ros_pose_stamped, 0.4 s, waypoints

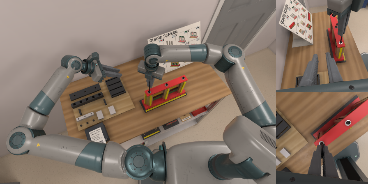R 495 185 276, 0 0 -100, -41 -91 0, 5. L 523 360 353, 29 -64 -71, -91 -41 0, 22. Base. Camera 24 229 1084, 46 3 -89, 1 -100 -3
right_pose: {position: {x: 0.4954, y: 0.1853, z: 0.2760}, orientation: {x: 0.978, y: -0.208, z: -0.001, w: 0.002}}
right_gripper: {position: 0.0054}
left_pose: {position: {x: 0.5229, y: 0.3601, z: 0.3527}, orientation: {x: 0.776, y: -0.502, z: 0.322, w: 0.208}}
left_gripper: {position: 0.0217}
base: {forward: 0.0000, left: 0.0000, turn_left: 0.000}

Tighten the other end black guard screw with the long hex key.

right_pose: {position: {x: 0.4939, y: 0.1829, z: 0.2719}, orientation: {x: 0.876, y: -0.483, z: -0.002, w: 0.004}}
right_gripper: {position: 0.0001}
left_pose: {position: {x: 0.5235, y: 0.3599, z: 0.3525}, orientation: {x: 0.776, y: -0.502, z: 0.321, w: 0.207}}
base: {forward: -0.0001, left: 0.0000, turn_left: 0.000}
